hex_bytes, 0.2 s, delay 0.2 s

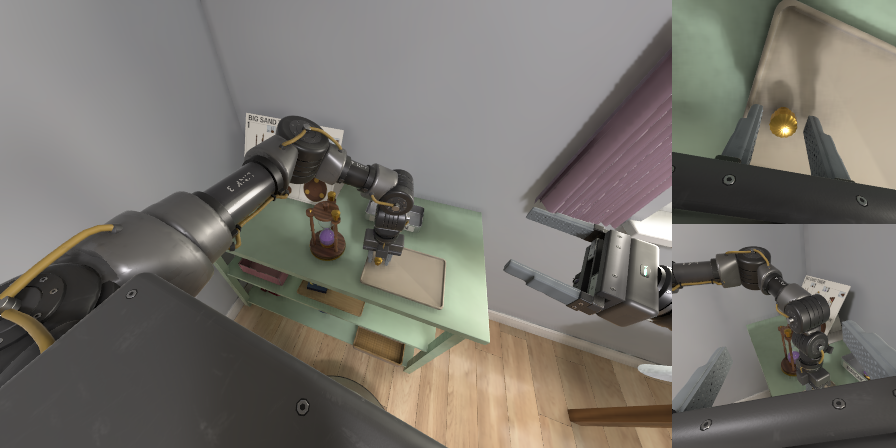R 285 266 201, -76 7 65, 64 -8 76, 110. L 138 622 391, 0 100 0, 97 0 -23, 42. Camera 1450, 0 75 66, 100 0 0

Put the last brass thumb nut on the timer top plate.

800800800800800800000804802803800800800FAC
